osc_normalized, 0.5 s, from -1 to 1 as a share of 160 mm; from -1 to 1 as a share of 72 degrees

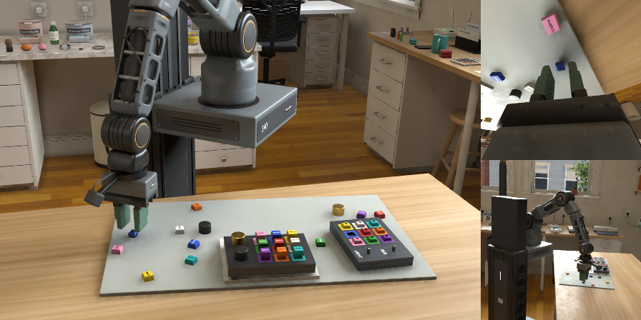R 59 -443 842, 0 0 -100, -99 -11 0, 27. Base. Camera 664 -1268 1392, -38 84 -38, 91 41 1

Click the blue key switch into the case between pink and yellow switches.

[0.003, -0.002, -0.073, 0.002, -0.001, -0.001, 0.42, 0.000, 0.000, 0.000]
